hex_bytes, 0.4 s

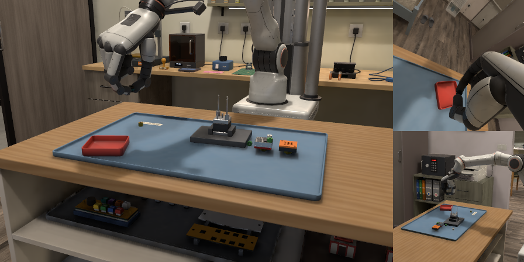R -155 176 832, -8 99 9, -64 1 -77, 0, tips 25 52 154, 26 80 157, 9 64 89, -15 61 80, -31 59 73. Base. Camera 312, 0 30 95, 100 -1 0

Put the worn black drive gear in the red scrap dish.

6DBA3FB7484F8368D1FFF800800800800800800800800800800800800800800800800800800
